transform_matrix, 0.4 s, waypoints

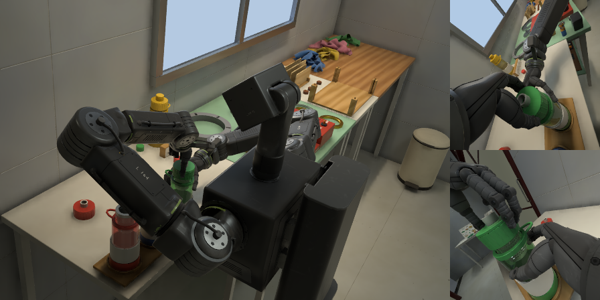R 348 -128 924, -48 82 -31, 86 51 0, 61, tips 12 2 104, 20 76 105, 5 75 105, -8 34 50, -17 33 45. L 344 -120 995, 0 1 -100, -53 85 1, 54, tips 13 -6 105, 20 -73 105, 5 -72 105, -9 -36 47, -18 -35 43. Base. Camera -254 817 1736, 39 -77 -51, -85 -52 13
right matrix: -0.164 0.860 -0.484 0.348 0.267 0.511 0.817 -0.128 0.950 0.005 -0.314 0.924; gripper: 0.061; thumb: 0.012 0.002 0.104; index: 0.020 0.076 0.105; middle: 0.005 0.075 0.105; ring: -0.008 0.034 0.050; little: -0.017 0.033 0.045
left matrix: -0.848 -0.530 -0.001 0.344 -0.530 0.848 0.014 -0.120 -0.006 0.013 -1.000 0.995; gripper: 0.054; thumb: 0.013 -0.006 0.105; index: 0.020 -0.073 0.105; middle: 0.005 -0.072 0.105; ring: -0.009 -0.036 0.047; little: -0.018 -0.035 0.043
base: 0.000 0.000 0.000

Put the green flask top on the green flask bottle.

right matrix: -0.165 0.859 -0.484 0.348 0.266 0.511 0.817 -0.127 0.950 0.006 -0.313 0.924; gripper: 0.046; thumb: 0.015 0.036 0.099; index: 0.019 0.060 0.104; middle: 0.005 0.061 0.103; ring: -0.009 0.034 0.049; little: -0.018 0.034 0.043
left matrix: -0.900 0.435 0.003 0.345 0.435 0.900 0.001 -0.121 -0.002 0.002 -1.000 0.993; gripper: 0.039; thumb: 0.016 -0.039 0.098; index: 0.019 -0.057 0.104; middle: 0.005 -0.056 0.102; little: -0.018 -0.035 0.042
